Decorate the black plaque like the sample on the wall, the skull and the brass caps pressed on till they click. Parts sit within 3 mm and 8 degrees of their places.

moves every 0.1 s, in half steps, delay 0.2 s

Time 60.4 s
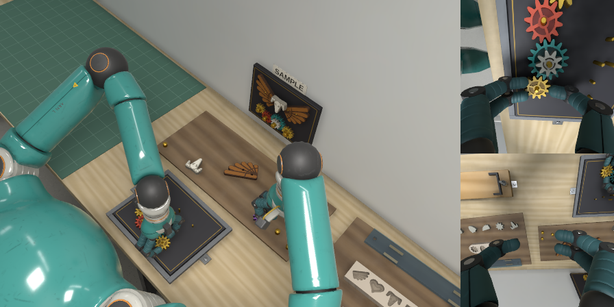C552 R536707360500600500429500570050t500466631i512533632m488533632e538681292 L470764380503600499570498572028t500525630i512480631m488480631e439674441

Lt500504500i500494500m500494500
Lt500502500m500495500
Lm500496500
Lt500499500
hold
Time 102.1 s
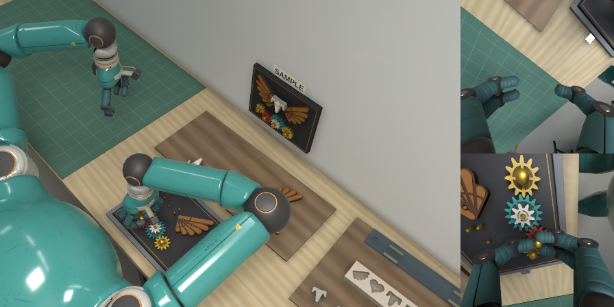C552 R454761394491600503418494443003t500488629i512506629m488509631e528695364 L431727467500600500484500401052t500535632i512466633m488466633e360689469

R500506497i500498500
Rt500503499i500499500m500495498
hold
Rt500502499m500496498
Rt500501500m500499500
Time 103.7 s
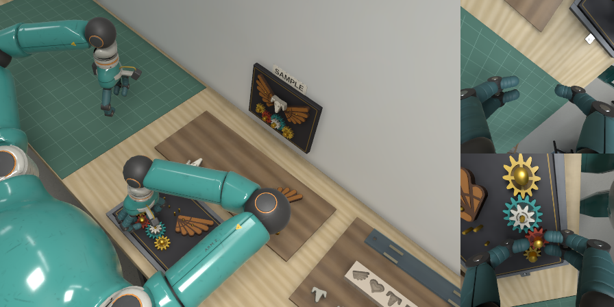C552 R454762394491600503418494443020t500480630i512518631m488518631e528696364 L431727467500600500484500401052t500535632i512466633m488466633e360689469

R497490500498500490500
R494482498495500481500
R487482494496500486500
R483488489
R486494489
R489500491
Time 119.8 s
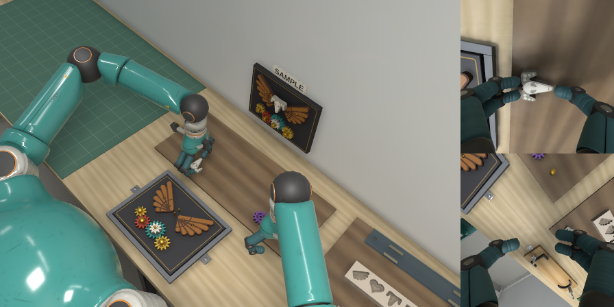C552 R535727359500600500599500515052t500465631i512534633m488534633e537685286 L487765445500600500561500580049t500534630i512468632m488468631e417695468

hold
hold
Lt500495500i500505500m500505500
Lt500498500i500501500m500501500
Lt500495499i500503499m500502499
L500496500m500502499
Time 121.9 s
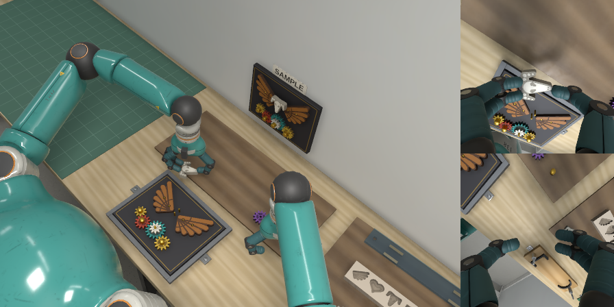C552 R535727359500600500599500515052t500465631i512534633m488534633e537685286 L483752430500600500596500472041t500529630i512472631m488471631e418691466

L491498470500570500500t500487494i500510496m500510496
L493498468498570499500e508500496
L493498468498570499500
L493498471500570500500t500486494i500511496m500512496
L493500471500568500500
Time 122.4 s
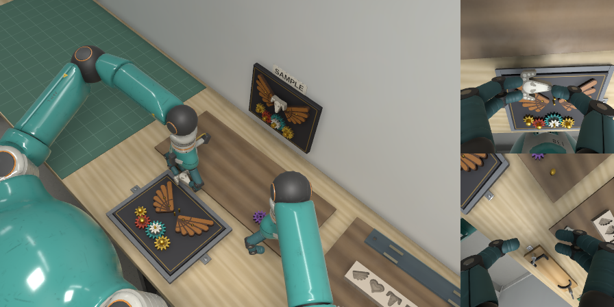C552 R535727359500600500599500515052t500465631i512534633m488534633e537685286 L481751421500600500559500420041t500529630i512472631m488471631e421692465

L493500468500568500500t500485493i500512495m500512495
L493500468500570500500
L493500471498570499500e514506493
L493504471498570499500t500484492i500513495m500513495e515504491
L493504468500570500500e516508493
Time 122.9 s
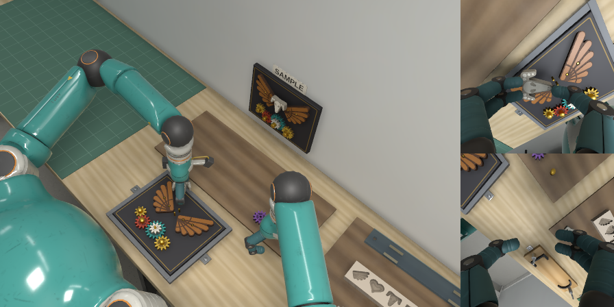C552 R535727359500600500599500515052t500465631i512534633m488534633e537685286 L479751413500600500497500400041t500529630i512472631m488471631e425694464

L491508470500568500500e518510491
L491516470500566500500e516512493
L495520478498552499500
L498526490498526499500
L500522497500506500500
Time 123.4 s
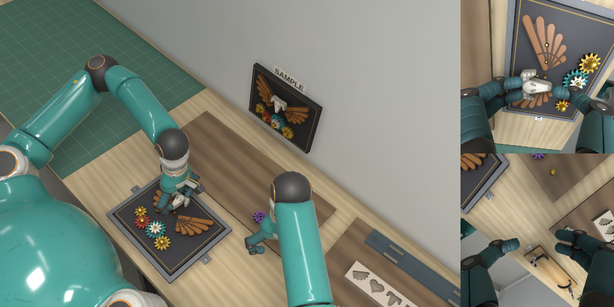C552 R535727359500600500599500515052t500465631i512534633m488534633e537685286 L477754404500600500433500425041t500529630i512472631m488471631e430697461

hold
hold
hold
L499502502503500500500
L497504500
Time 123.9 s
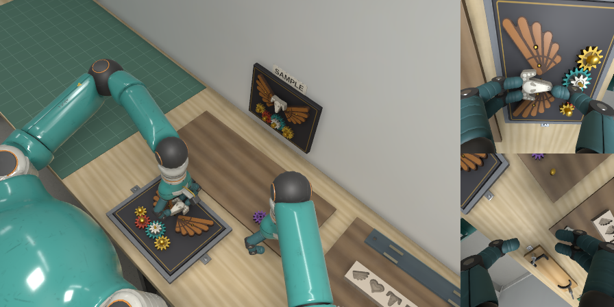C552 R535727359500600500599500515052t500465631i512534633m488534633e537685286 L477757403500600500429500430041t500529630i512472631m488471631e431699461

L497504500503498500500
L498506499
L500508500500500500500
L500508500
L500508500
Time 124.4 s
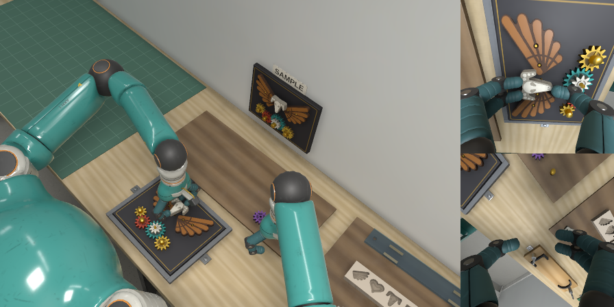C552 R535727359500600500599500515052t500465631i512534633m488534633e537685286 L477759403500600502429502429041t500529630i512472631m488471631e431699461

L500508500
L500508500
L500508500
L500510500
L500514500
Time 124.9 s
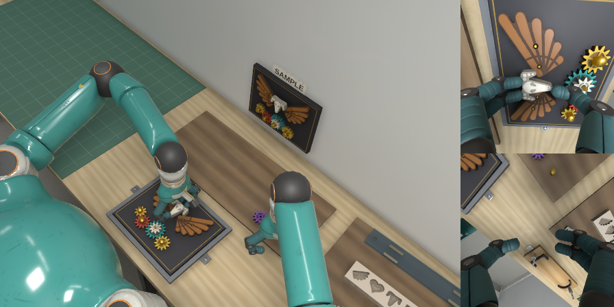C552 R535727359500600500599500515052t500465631i512534633m488534633e537685286 L477760403500600502429502429041t500529630i512472631m488471631e431701461

L499516502
L499520502
L499524502
L499526502
L499526502
L499522502
L499512502
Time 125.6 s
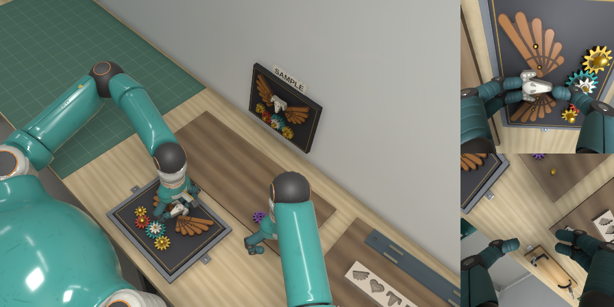C552 R535727359500600500599500515052t500465631i512534633m488534633e537685286 L477761403501600502429502429041t500530628i512472630m488471630e431701461

L500500500
L500494500
L500492500
L500492500
hold
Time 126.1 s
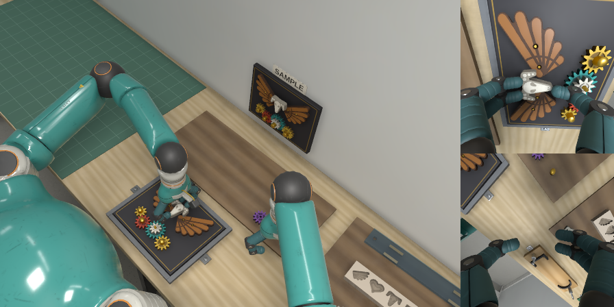C552 R535727359500600500599500515052t500465631i512534633m488534633e537685286 L477761403500600502429502429041t500529630i512472631m488472631e431701461

hold
hold
R502508510t500509498i500491497m500491497 Lt500491497i500507498m500507498
R505516522500498500500t500512498i500488497m500488497 Lt500500499i500501500m500501500
R508528538500496500500i500489498m500489498e507492529 L500496500t500502500i500498500m500498500
R511538550500494500500t500508499e510490542 L500494500t500503500i500497500m500497500
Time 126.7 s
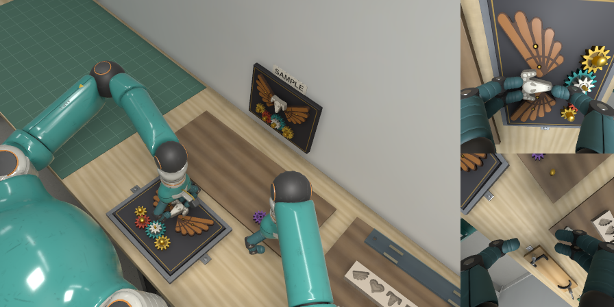C552 R536728361500600500599500515043t500470631i512530632m488530632e538684288 L477760403500600502429502429040t500529631i512472631m488472631e431701461

R515550564500492500500i500495500m500495500 L499486502t500505501i500495501m500495501
R518564576500492500500t500502500i500496500m500496500 L496472505
R517570581500492500500 L484458523500496500500t500502500i500498500m500498500
R516572578501492498500t500497500i500499500m500499500 L468448546500492500500
R514568565501494498500t500500499i500498499m500498499 L451446569500488500500
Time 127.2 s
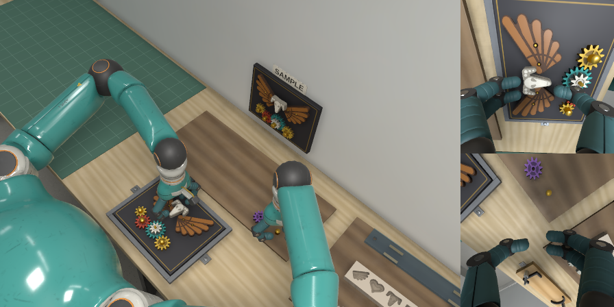C552 R539739375500600499598500521023t500480629i512520631m488520631e541684301 L476756403500600502429502429048t500533631i512468632m488468632e431699461

R510560547501494498500t500499500i500499500m500499500e505514548 L440450583499484502500e399474541
R507546529t500503499i500498499m500498499 L435454589499482502500e386478538
R503530515t500501500i500499500m500499500 L432456592500482500500e383484529
R501516506t500503499i500498499m500498499 L434460593500482500500e383488520
Rt500501501i500501501m500501501 L433462595499482502500
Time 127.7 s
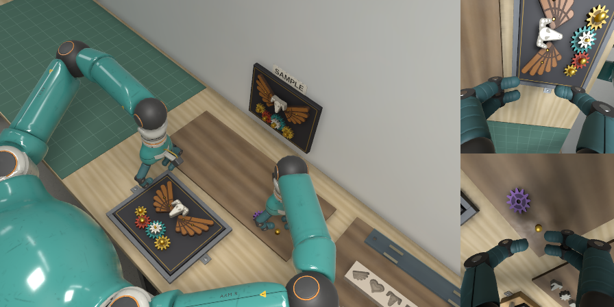C552 R542756391500600499596500526022t500479629i512518630m488518630e544688317 L463743422500600501439501421049t500534631i512467631m488467631e407692471

L433464595499482502500
L431466596502482501500
L434468596502482501500
L436470595500484500500
L444478581500486500500e430496481
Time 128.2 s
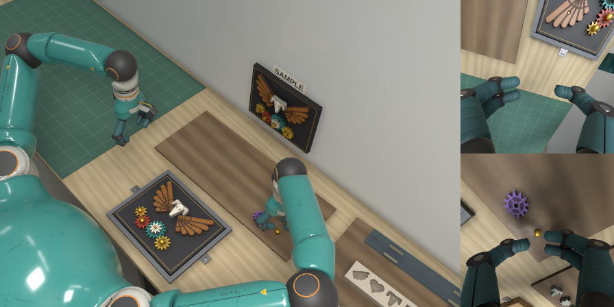C552 R542759392501600500597500526020t500481630i512518631m488518631e544688318 L444732448500600500453501412049t500534631i512467631m488467631e376691474

L455486561502488501500
L475494534
L493500512500498500500
hold
hold
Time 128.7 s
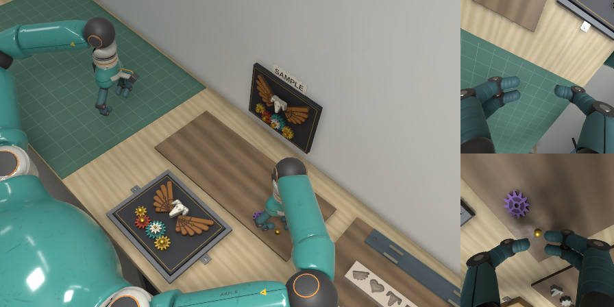C552 R542758392501600500597500526020t500481630i512518631m488518631e544688318 L430727467500600500464500407049t500534631i512467631m488467631e359691470

R500518500
R498536499500500503500
R498536499
R500526500
R500518500
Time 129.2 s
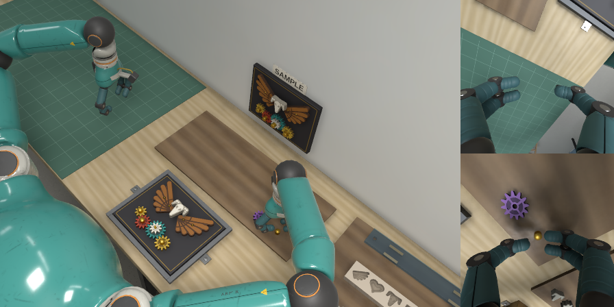C552 R542762392500600500597500526020t500481630i512518631m488518631e544690318 L431727467500600500464500407049t500534631i512467631m488467631e359691470

R500512500
R500506500
hold
hold
Rt500504500i500496500m500495500
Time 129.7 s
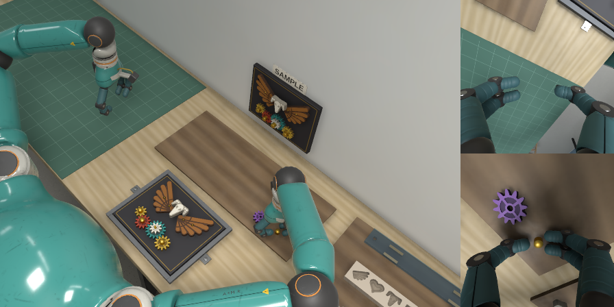C552 R542767392499600500597501526020t500481630i512518631m488518631e545692319 L431727467500600500464500407049t500534631i512467631m488467631e359691470

Rt500505500i500495500
Rt500505500i500495500m500495500
Rt500504500i500495500m500495500
Rt500503500i500495500m500495500
Rt500503500i500495500m500495500
Rt500499500i500495500m500499500
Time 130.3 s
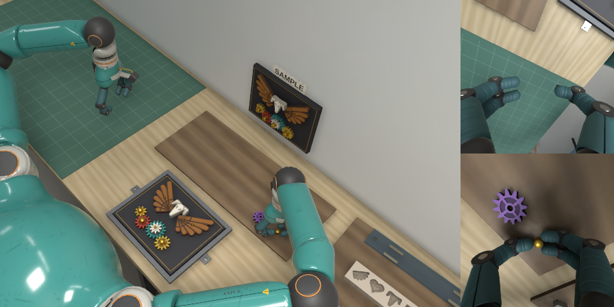C552 R542767392499600500597501526009t500486630i512512631m488512631e545692319 L431727467500600500464500407049t500534631i512467631m488467631e359691470

Rt500500499i500499499m500499499
Rt500502498i500499498m500498498
Rt500504497i500499498m500497498
hold
R500490500i500498499m500497499
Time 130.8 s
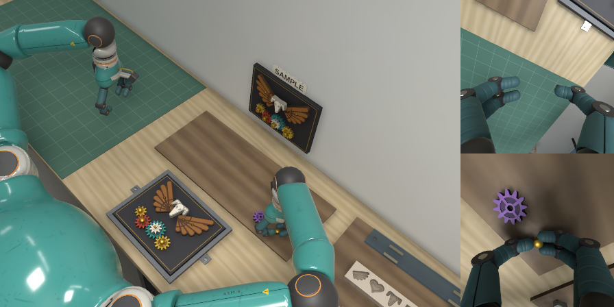C552 R542767392499600500597501526005t500487630i512509631m488509631e545692319 L431727467500600500464500407049t500534631i512467631m488467631e359691470

R497476500500498500500t500503499
R487460500
R468452497500494500500
R432456498500488500500e492474501
R399466497500482500500e490470510
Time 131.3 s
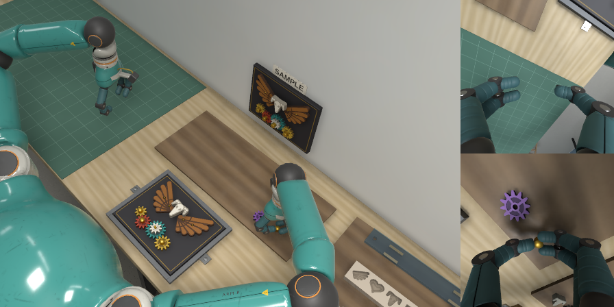C552 R540761391499600500596501527004t500488629i512509630m488509631e544689317 L431727467500600500464500407049t500534631i512467631m488467631e359691470

R383478497500478500500t500503499i500497499m500496498e489474520
R379484496500476500500e489478530
R377488495500476500500t500504498i500496499e487478541
R377490495499478502500t500505498e484476551
R379494496499478502500m500496498e478476562
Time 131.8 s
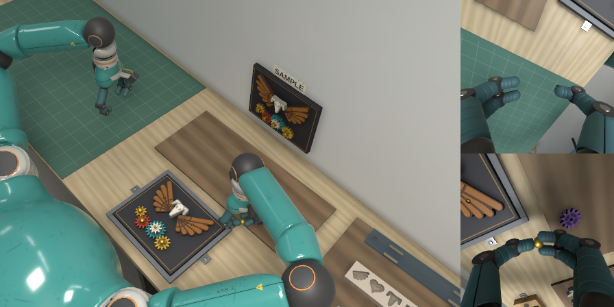C552 R515754390500600500590500543003t500488629i512508630m488509631e542683321 L431727467500600500464500407049t500534631i512467631m488467631e360691470

R376498497500478503500m500495498e471478570
R379500496502478501500i500496498e464476576
R380504495502478501500
R394508496499480502500
R417514497499484502500
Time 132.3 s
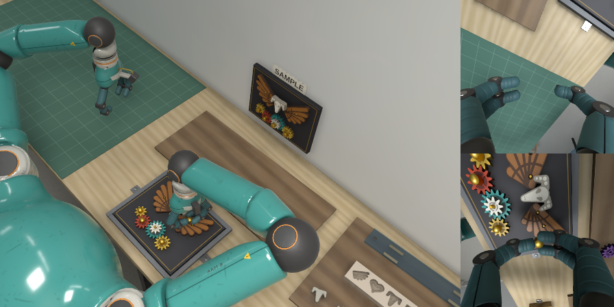C552 R482752389500600500579500561002t500489629i512508631m488508631e535676339 L431727467500600500464500407049t500534631i512467631m488467631e360691470

R449518499502490501500
R474520500
R491512498
R498504499499498502500
hold
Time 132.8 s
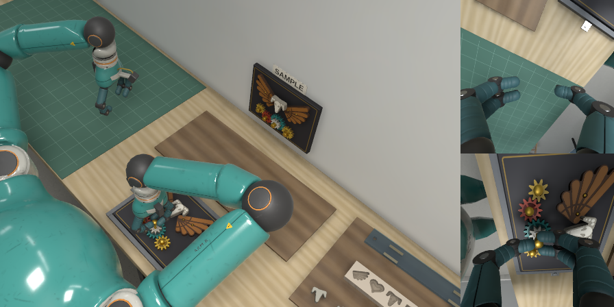C552 R462757388500600500571500570002t500489629i512508631m488508631e525675356 L431727467500600500464500407049t500534631i512467631m488467631e359691470

hold
R502502501
R503504500501502498500
R503506500
R500508500
